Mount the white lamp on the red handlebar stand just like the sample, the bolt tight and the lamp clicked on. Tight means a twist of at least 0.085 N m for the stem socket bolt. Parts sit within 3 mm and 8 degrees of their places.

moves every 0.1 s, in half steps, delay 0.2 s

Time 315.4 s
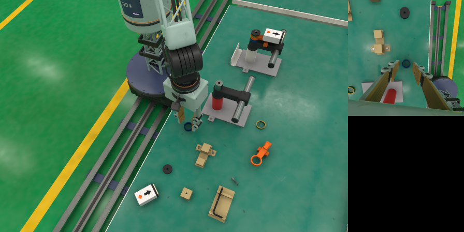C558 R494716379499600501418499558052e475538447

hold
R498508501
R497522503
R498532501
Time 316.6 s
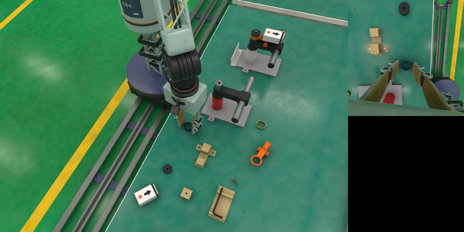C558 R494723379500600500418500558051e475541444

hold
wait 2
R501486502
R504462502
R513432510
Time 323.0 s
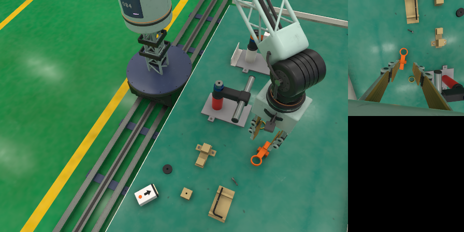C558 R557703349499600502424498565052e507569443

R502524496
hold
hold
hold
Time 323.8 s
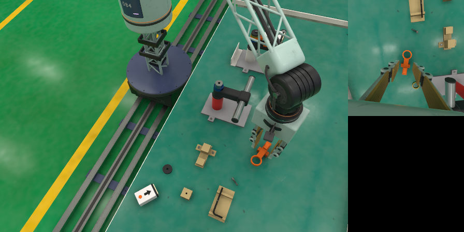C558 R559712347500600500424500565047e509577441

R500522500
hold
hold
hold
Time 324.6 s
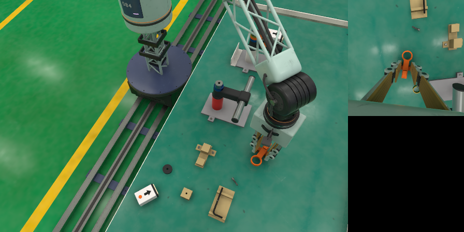C558 R559718346500600500424500565036e509581440

hold
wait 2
R500486500500500500495
R500460503
R495428512500504500500
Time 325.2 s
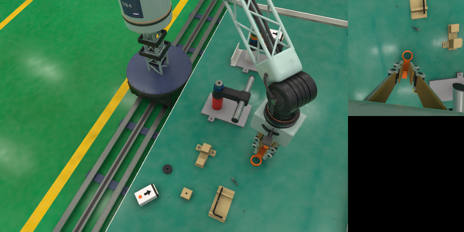C558 R559718347499600500424500565019e510581440

R488406526502514499500
R479400541502526499500
R469404557503538500500
R464416572504548502500
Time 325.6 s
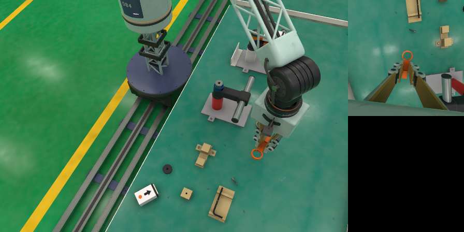C558 R558705349500600499427501568019e508568444

R459428582504556502500
R455442590507562502500
R453454597507568502500
R452466598507570502500
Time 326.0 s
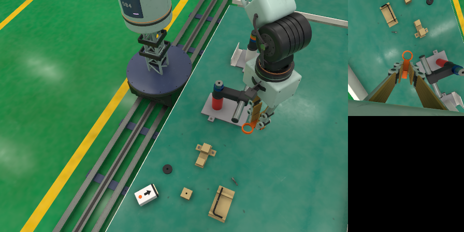C558 R550687363501600497454503589019e502542455

R451476601507572502500
R453488594507570502500
R459500582507564502500
R470510561504550502500
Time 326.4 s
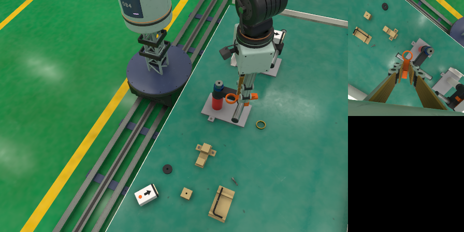C558 R540679383501600498503502600019e495522467

R481518539504534502500
R491516521504520502500
R495510507
hold
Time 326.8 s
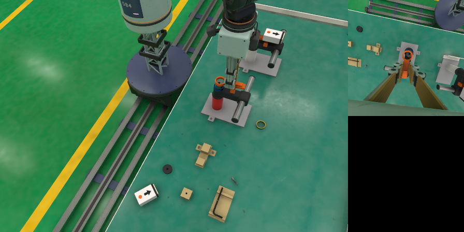C558 R533680397501600498539501592019e492514474

hold
hold
R500502500
R501506502
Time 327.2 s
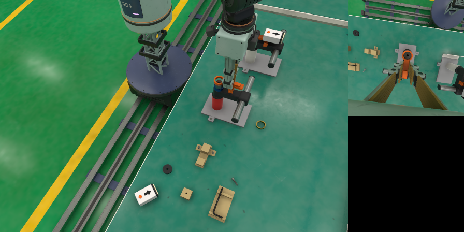C558 R533682398500600500543500590019e493515473

R501512502
R500512500
R499512498
R500512500
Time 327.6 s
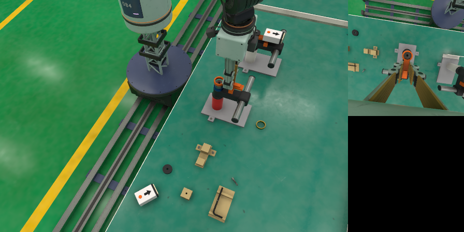C558 R533683398500600500543500591019e493516472

R500512500
R500512500
R500510500
R500510500
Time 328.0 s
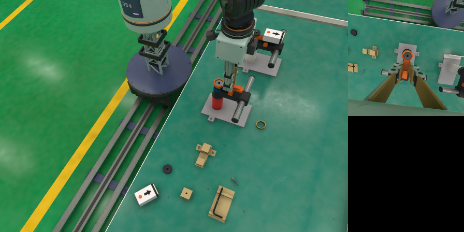C558 R533686398500600500543500591019e494517471

R500506500
hold
R500500500
hold
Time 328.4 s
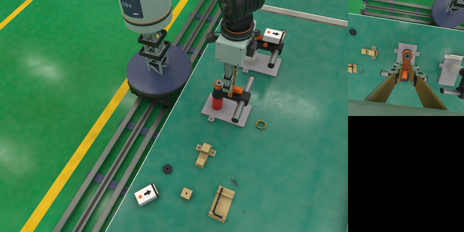C558 R533688398500600500543500591019e494518470

R500500500500500500532
hold
hold
hold
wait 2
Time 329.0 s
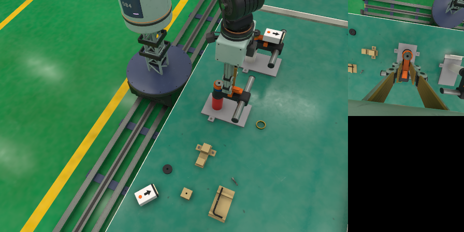C558 R533688398500600500543500591035e494518470

R502498499
R510480494500496500500
R524456485500490500500
R550444469500472500500
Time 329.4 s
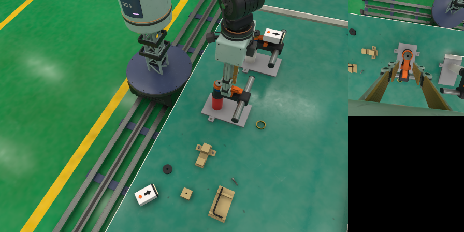C558 R533687398500600500542500591051e494518470

R574452451500454500500
R591486440501444502500
R593520440500442500500
R581562448499448498500
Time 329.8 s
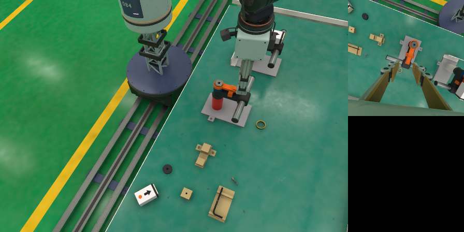C558 R545677390500600500519500598051e497519472

R563590457499458498500
R545610470497468497500
R531620481496478495500
R515612490495486497500
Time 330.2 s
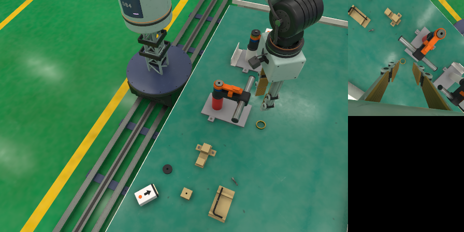C558 R561690380499600502484498599051e509537463

R508598494495492497500
R505576496
R500554497
R498530501499500498500
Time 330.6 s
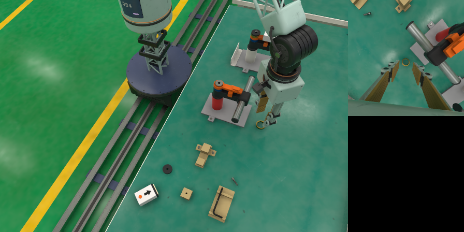C558 R564712378499600501475499597051e515553456

hold
hold
hold
R500516500
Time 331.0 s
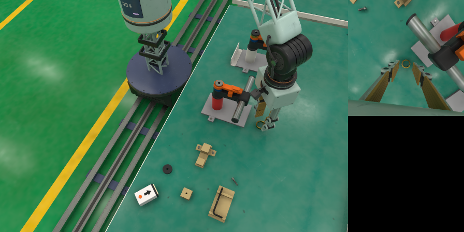C558 R564717378500600500475500597051e516557454

R500530500
R499532498
R497522500
R498512501
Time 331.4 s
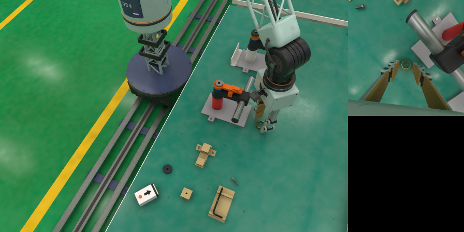C558 R564721378500600500475500597051e516559453

hold
hold
hold
R500500500500500500480
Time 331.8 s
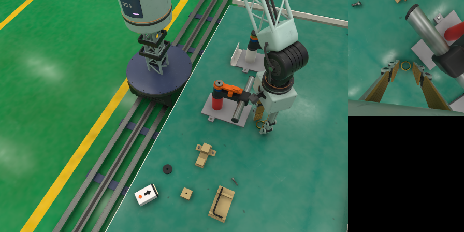C558 R564723378500600500475500597051e517561452

hold
hold
hold
R500496500
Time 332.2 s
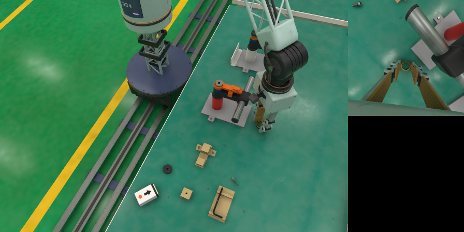C558 R564723378500600500475500597035e516561453

R500474500
R500446500500500500496
R497414503
R493396504500498500500
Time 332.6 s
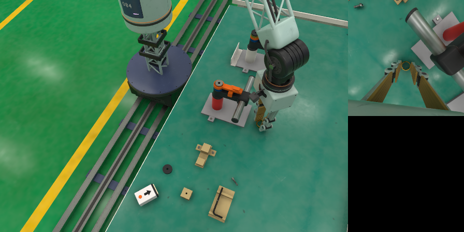C558 R564720378500600500475500597035e516559453

R486386509501496502500
R479388512501492502500
R470392517504486502500
R458398525504480502500
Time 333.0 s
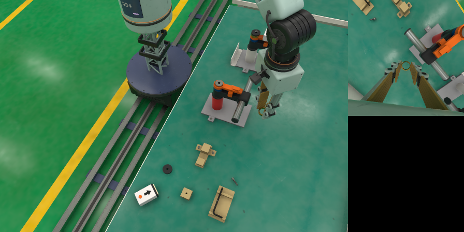C558 R562698379501600498473502596035e512544459

R445412533504474502500
R432430544503468503500
R425458547503462503500
R420484548503460503500
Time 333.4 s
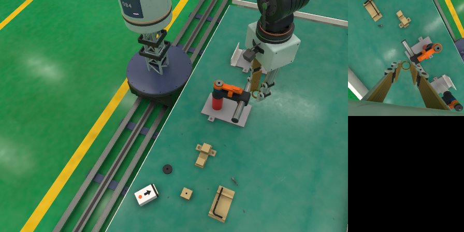C558 R552678385501600498457502590035e503527468

R420510548505462503500
R423522549505462503500
R432530541503464503500
R443532535503470503500
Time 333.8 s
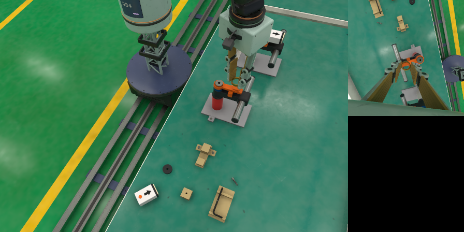C558 R536675395501600499434502575035e493514474

R460528523503478503500
R475520513503484503500
R490508506
hold
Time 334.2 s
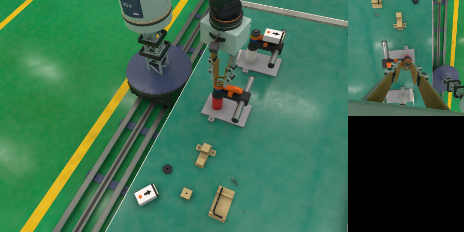C558 R525681402501600500420501560035e488511475

hold
hold
R500502500
R500506500
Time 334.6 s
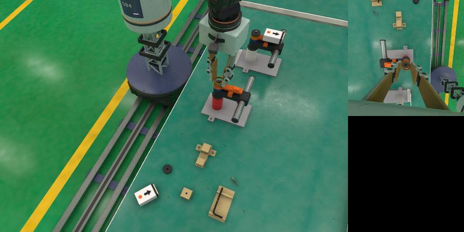C558 R524682402500600500419500558035e488511474

R500510500
R500510500
R500510500
R500512500
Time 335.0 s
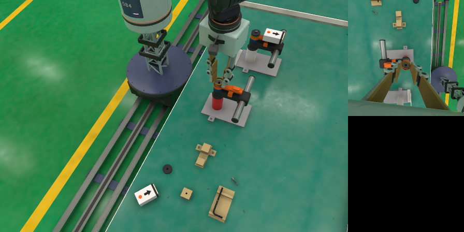C558 R524683402500600500419500558035e488512474

R500512500
hold
hold
R500500500499498498517
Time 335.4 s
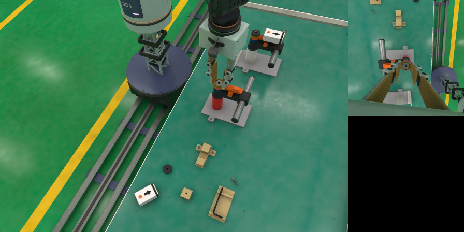C558 R524685402500600500419500558035e489513473

hold
R500500500500500500500
hold
R499500498
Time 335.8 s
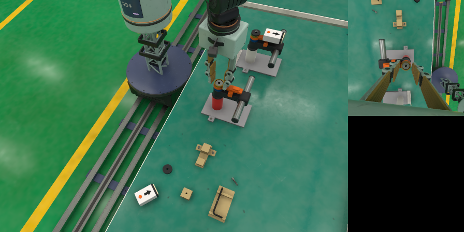C558 R524685402500600500418501558051e489513473

R490492488
R477484472
R460488450
R447500430
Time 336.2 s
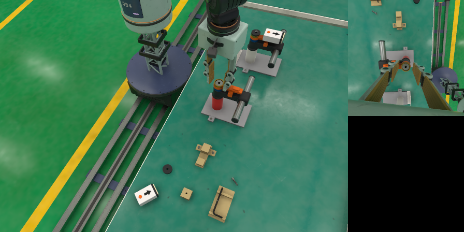C558 R523684400500600500418500558052e488513473

R438514419
R435518419
R437522422
R439526421
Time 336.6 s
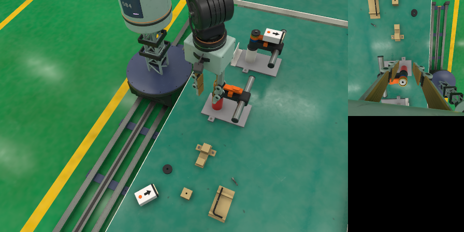C558 R511685386500600501418500558052e481517466

R439530421
R439532421
R440536422
R440538425
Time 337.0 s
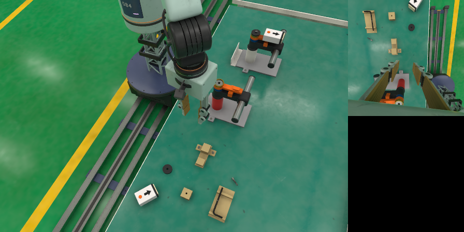C558 R499690369501600502418500558052e474527454

R441542424
R443544425
R444550427
R446556433
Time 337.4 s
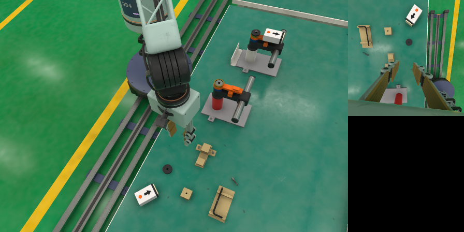C558 R486698353501600502418499558052e467539444

R454560442
R466560453
R477552470
R489542483
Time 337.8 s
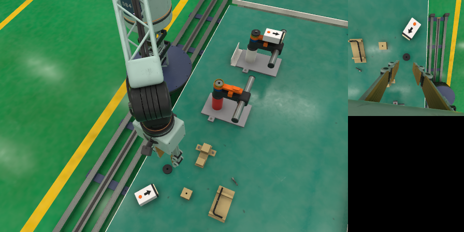C558 R476710339501600502418499558052e460555434

R496524495
hold
hold
hold
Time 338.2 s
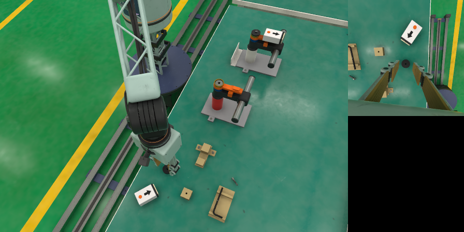C558 R473717336500600501419500558052e459563430

hold
R501516502
R501528502
R502534499
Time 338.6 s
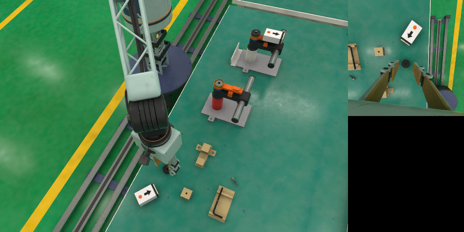C558 R473717336500600500418500558052e459562430

R500522500
R500512500
hold
hold
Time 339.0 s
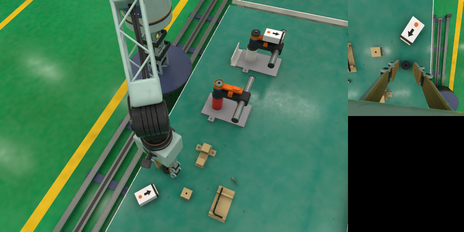C558 R473723336500600500418500558052e459566429

R500500500500498500479
hold
R500500500500500500500
hold
hold
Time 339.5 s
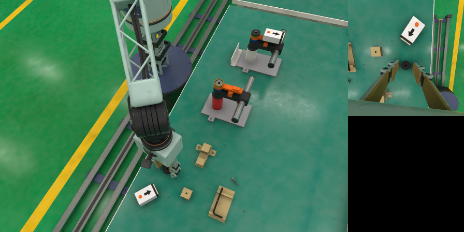C558 R473723336500600500418500557050e459566428

hold
R501496502
R505476506500500500496
R510452512
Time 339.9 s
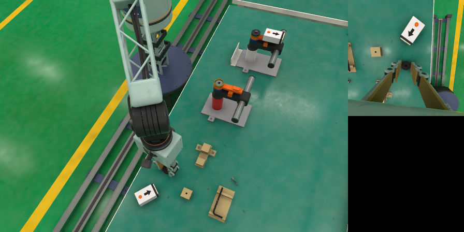C558 R473723336500600500418500558035e459566428

R523430530
R537422547
R547422562
R554428567
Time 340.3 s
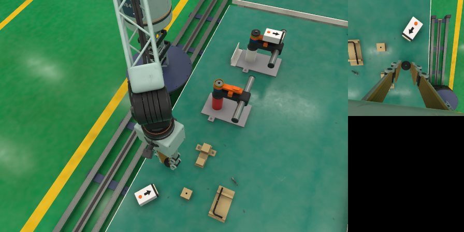C558 R477713341501600499418501558035e460557432

R555438572
R559440573
R560444575
R560448578
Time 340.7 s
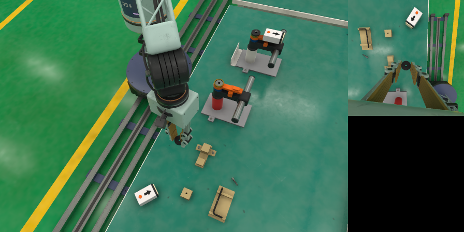C558 R488698355500600498418501558035e467539444

R561452579
R562456581
R564460579
R564464582
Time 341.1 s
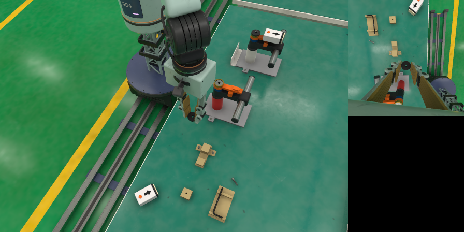C558 R501687372500600498418501558035e473525456

R565468584
R565474584
R561486576
R552500566
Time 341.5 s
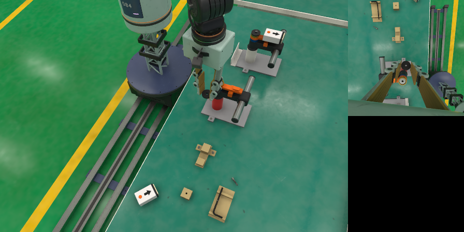C558 R514679389500600498418501558035e480514468

R537514544
R521522525
R511518509
R503508503502502499500
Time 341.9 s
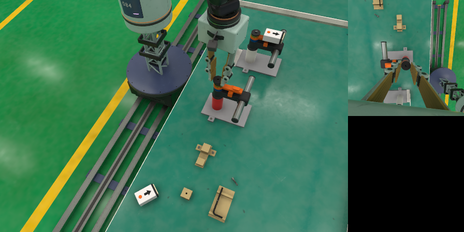C558 R523680402499600499418500558035e487510476

hold
hold
hold
R500504500
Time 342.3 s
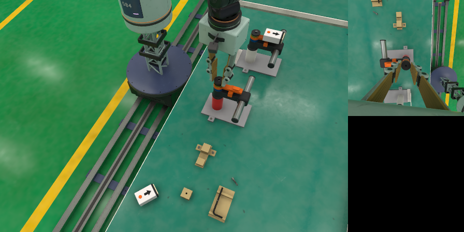C558 R524681402500600500419500558035e488511475

R502510499
R502510499
R500508500
hold
R500502500
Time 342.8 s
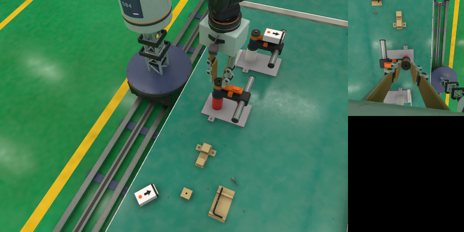C558 R524683402500600500419500558035e488512474

hold
hold
R500500500500500500515
R500500500
hold
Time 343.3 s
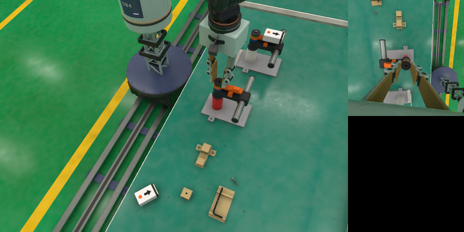C558 R524683402500600500419500558035e488512474

hold
R500498497
R500482482500494500500
R502468459500486500500
